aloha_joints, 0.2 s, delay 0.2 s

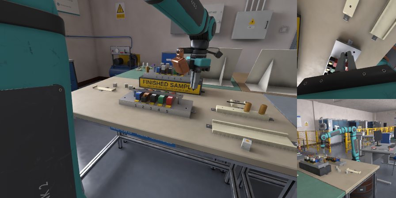R joints 15 1 103 0 77 -143, 640 -157 925, 0 0 -100, -79 -61 0, 8. Base. Camera 24 -192 1107, 85 35 -39, 38 -92 1
[0.265, 0.014, 1.790, -0.002, 1.336, -2.493, 0.07, 0.000, 0.000, 0.000]

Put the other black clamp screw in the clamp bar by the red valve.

[0.186, -0.022, 1.844, -0.004, 1.318, -2.894, 0.00, 0.000, 0.000, 0.000]
